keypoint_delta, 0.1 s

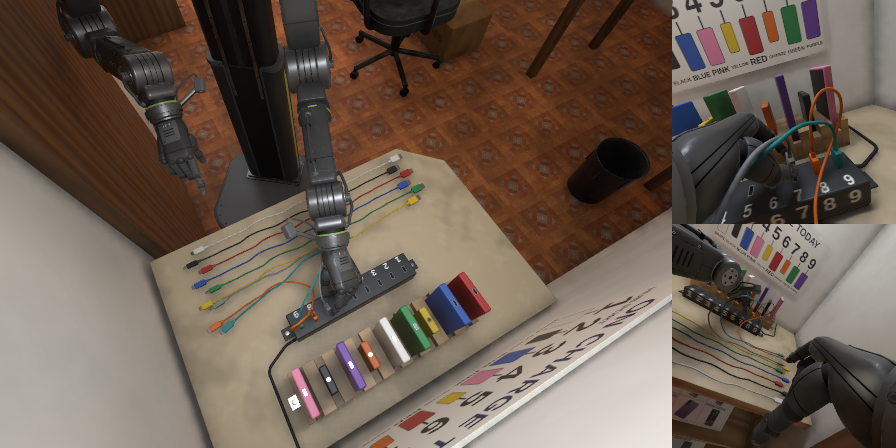R -265 617 401, 21 95 -21, 25 -26 -93, 60, tips 13 -11 103, 13 88 104, 5 36 63, -9 33 56, -18 33 50. L -7 691 153, -23 83 -51, -58 31 76, 4, tips 12 -28 105, 13 -53 106, 5 -37 54, -8 -35 49, -18 -34 44. Base. Camera 759, 1 90 43, 100 -1 0

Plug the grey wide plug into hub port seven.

R500500500499501504501499495t500500500i500501500m501500500r500500500l500500500 L503500499499499499494502505t501492498i501509498m500500501r500500501l500500501 B500500500
